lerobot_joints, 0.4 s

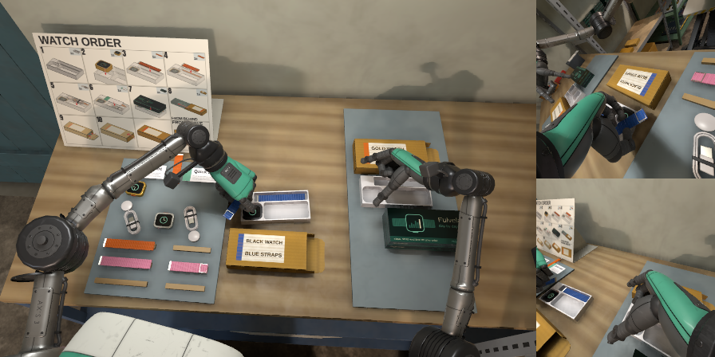R joints 69 56 -17 74 97 -85 7, 615 -351 111, -13 63 -77, 98 20 -1, 66, tips 15 -8 124, 15 101 125, 7 43 75, -10 40 66, -22 39 60. L joints 116 13 -97 59 136 -81 -77, 569 -41 46, -1 1 -100, 49 87 0, 8, tips 17 -31 106, 18 -63 108, 7 -45 64, -10 -41 58, -22 -41 52. Torso joints 117. Base. Camera 186 -154 907, 47 4 -88, 6 -100 -2
{"right_j1.pos": 69.0, "right_j2.pos": 56.2, "right_j3.pos": -17.4, "right_j4.pos": 74.4, "right_j5.pos": 96.8, "right_j6.pos": -84.7, "right_j7.pos": 7.3, "right_grip.pos": 68, "right_thumb_x.pos": 14.6, "right_thumb_y.pos": -8.2, "right_thumb_z.pos": 124.2, "right_index_x.pos": 14.8, "right_index_y.pos": 101.2, "right_index_z.pos": 125.2, "right_middle_x.pos": 6.5, "right_middle_y.pos": 43.4, "right_middle_z.pos": 74.7, "right_ring_x.pos": -9.7, "right_ring_y.pos": 39.8, "right_ring_z.pos": 66.4, "right_little_x.pos": -21.5, "right_little_y.pos": 39.2, "right_little_z.pos": 59.5, "left_j1.pos": 116.4, "left_j2.pos": 12.6, "left_j3.pos": -97.3, "left_j4.pos": 58.9, "left_j5.pos": 136.0, "left_j6.pos": -80.6, "left_j7.pos": -76.9, "left_grip.pos": 9, "left_thumb_x.pos": 17.4, "left_thumb_y.pos": -30.6, "left_thumb_z.pos": 106.2, "left_index_x.pos": 17.7, "left_index_y.pos": -63.1, "left_index_z.pos": 107.6, "left_middle_x.pos": 6.6, "left_middle_y.pos": -44.9, "left_middle_z.pos": 64.4, "left_ring_x.pos": -10.4, "left_ring_y.pos": -41.5, "left_ring_z.pos": 57.5, "left_little_x.pos": -21.8, "left_little_y.pos": -41.4, "left_little_z.pos": 52.0, "t1.pos": 117.1, "forward.pos": 0.0, "left.pos": 0.0, "turn_left.pos": 0.0}

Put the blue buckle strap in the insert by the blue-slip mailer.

{"right_j1.pos": 69.0, "right_j2.pos": 56.2, "right_j3.pos": -17.4, "right_j4.pos": 74.4, "right_j5.pos": 96.7, "right_j6.pos": -84.7, "right_j7.pos": 7.3, "right_grip.pos": 68, "right_thumb_x.pos": 14.6, "right_thumb_y.pos": -8.2, "right_thumb_z.pos": 124.4, "right_index_x.pos": 14.8, "right_index_y.pos": 101.4, "right_index_z.pos": 125.3, "right_middle_x.pos": 6.5, "right_middle_y.pos": 43.3, "right_middle_z.pos": 74.8, "right_ring_x.pos": -9.8, "right_ring_y.pos": 39.8, "right_ring_z.pos": 66.5, "right_little_x.pos": -21.1, "right_little_y.pos": 39.2, "right_little_z.pos": 59.3, "left_j1.pos": 118.3, "left_j2.pos": 17.1, "left_j3.pos": -99.3, "left_j4.pos": 68.6, "left_j5.pos": 132.9, "left_j6.pos": -66.4, "left_j7.pos": -58.8, "left_grip.pos": 0, "left_thumb_x.pos": 17.4, "left_thumb_y.pos": -32.7, "left_thumb_z.pos": 104.8, "left_index_x.pos": 18.7, "left_index_y.pos": -59.3, "left_index_z.pos": 106.2, "left_middle_x.pos": 6.6, "left_middle_y.pos": -45.0, "left_middle_z.pos": 64.4, "left_ring_x.pos": -10.6, "left_ring_y.pos": -41.6, "left_ring_z.pos": 57.4, "left_little_x.pos": -21.3, "left_little_y.pos": -41.0, "left_little_z.pos": 52.2, "t1.pos": 117.2, "forward.pos": 0.0, "left.pos": 0.0, "turn_left.pos": 0.0}
